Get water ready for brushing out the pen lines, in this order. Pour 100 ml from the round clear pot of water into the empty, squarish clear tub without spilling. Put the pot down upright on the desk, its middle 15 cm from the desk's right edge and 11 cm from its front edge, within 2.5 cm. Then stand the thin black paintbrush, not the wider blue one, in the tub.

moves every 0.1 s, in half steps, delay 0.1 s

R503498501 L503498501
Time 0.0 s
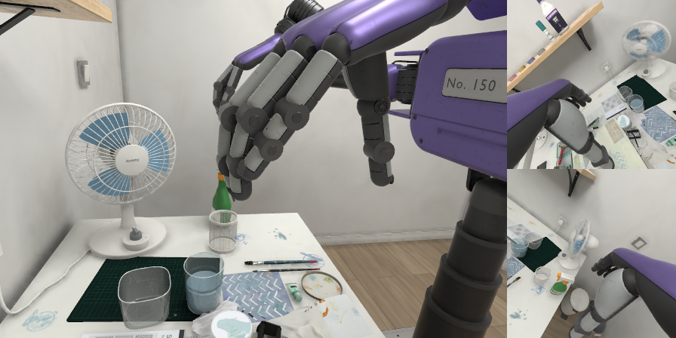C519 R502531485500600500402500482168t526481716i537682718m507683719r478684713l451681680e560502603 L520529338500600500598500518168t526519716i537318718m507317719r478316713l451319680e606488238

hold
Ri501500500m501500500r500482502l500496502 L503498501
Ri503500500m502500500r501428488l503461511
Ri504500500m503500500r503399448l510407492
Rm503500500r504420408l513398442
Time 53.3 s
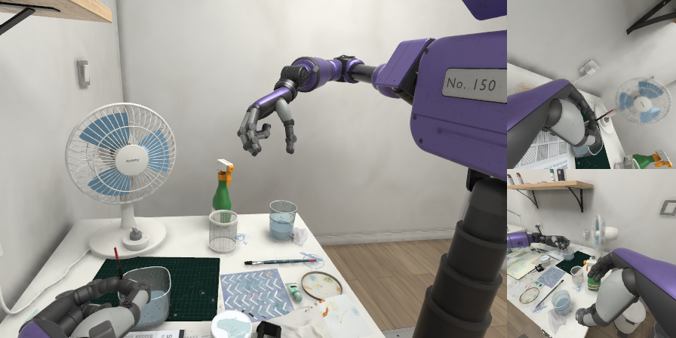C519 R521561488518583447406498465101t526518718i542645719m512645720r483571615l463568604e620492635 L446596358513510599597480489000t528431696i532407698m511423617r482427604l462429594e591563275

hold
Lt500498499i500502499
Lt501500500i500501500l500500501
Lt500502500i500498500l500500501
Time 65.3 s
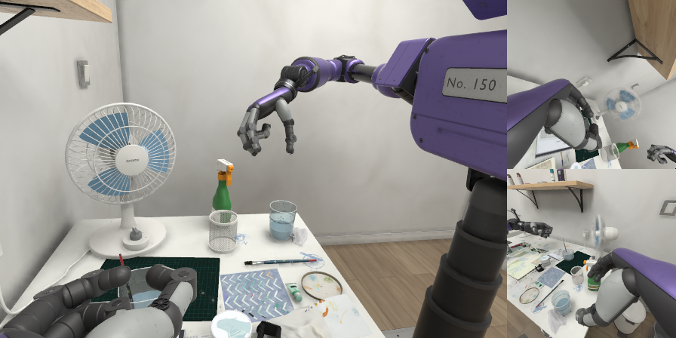C519 R521561488518583447406498465101t526518718i542645719m512645720r483571615l463568604e620492635 L468563326513510599597480489008t529443696i531393698m511424630r483430616l463432604e615548242

hold
hold
hold
hold
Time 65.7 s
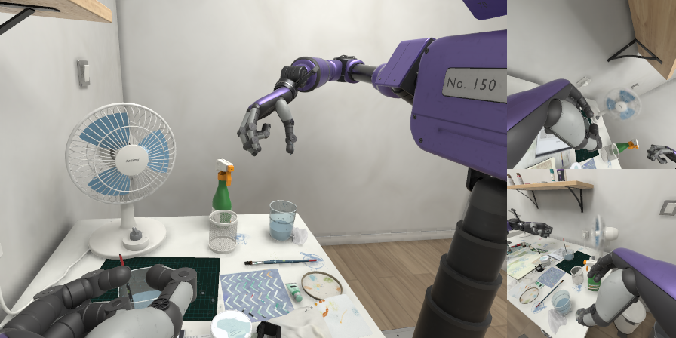C519 R521561488518583447406498465101t526518718i542645719m512645720r483571615l463568604e620492635 L468563326513510599597480489008t529443696i531393698m511424630r483430616l463432604e615548242

hold
hold
hold
hold
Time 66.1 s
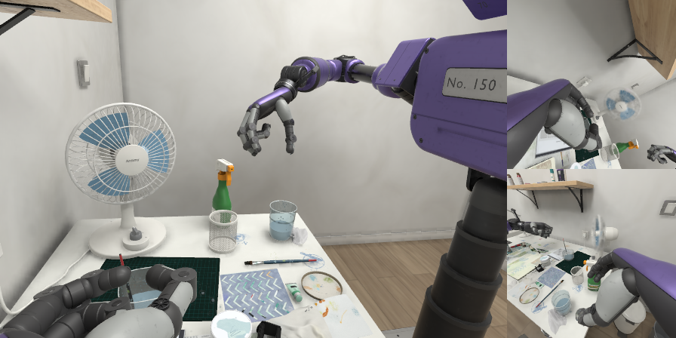C519 R521561488518583447406498465101t526518718i542645719m512645720r483571615l463568604e620492635 L468563326513510599597480489008t529443696i531393698m511424630r483430616l463432604e615548242

hold
hold
hold
hold
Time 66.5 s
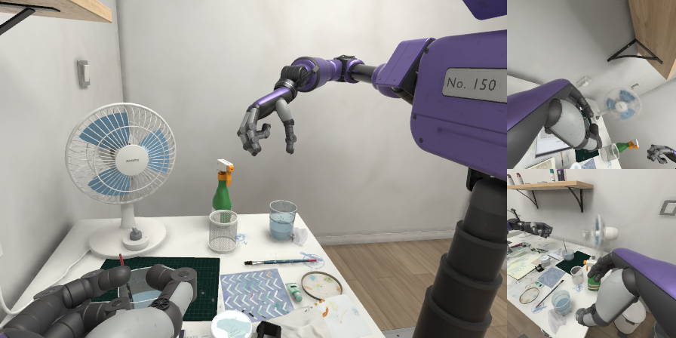C519 R521561488518583447406498465101t526518718i542645719m512645720r483571615l463568604e620492635 L468563326513510599597480489008t529443696i531393698m511424630r483430616l463432604e615548242

hold
hold
hold
hold
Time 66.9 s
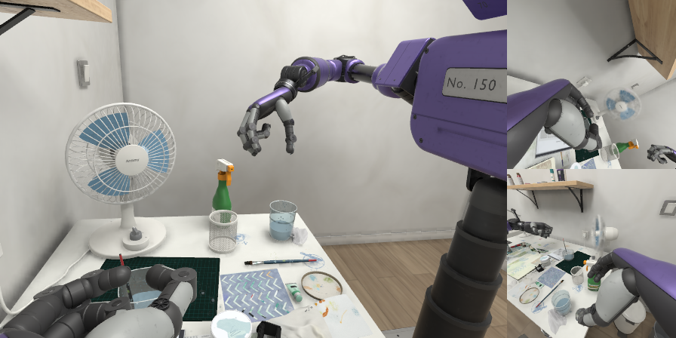C519 R521561488518583447406498465101t526518718i542645719m512645720r483571615l463568604e620492635 L468563326513510599597480489008t529443696i531393698m511424630r483430616l463432604e615548242

hold
hold
hold
hold
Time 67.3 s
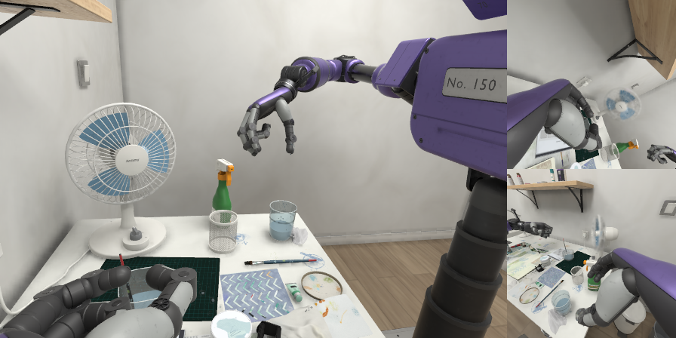C519 R521561488518583447406498465101t526518718i542645719m512645720r483571615l463568604e620492635 L468563326513510599597480489008t529443696i531393698m511424630r483430616l463432604e615548242

hold
hold
hold
hold
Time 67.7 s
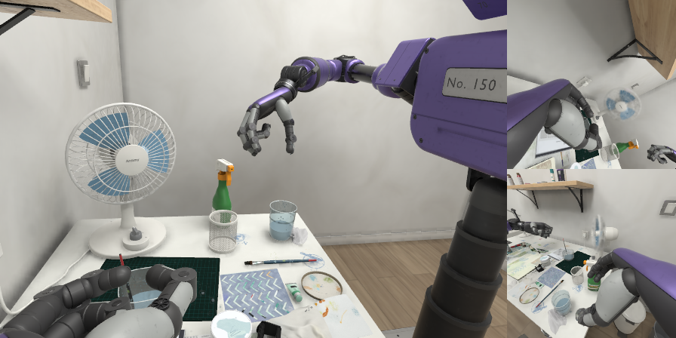C519 R521561488518583447406498465101t526518718i542645719m512645720r483571615l463568604e620492635 L468563326513510599597480489008t529443696i531393698m511424630r483430616l463432604e615548242

hold
hold
hold
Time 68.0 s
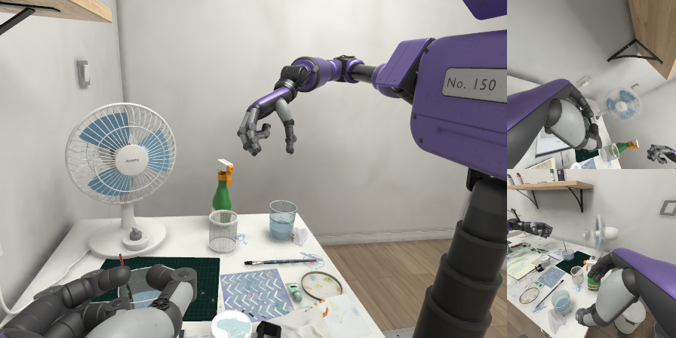C519 R521561488518583447406498465101t526518718i542645719m512645720r483571615l463568604e620492635 L468563326513510599597480489008t529443696i531393698m511424630r483430616l463432604e615548242

hold
hold
hold
hold
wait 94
done
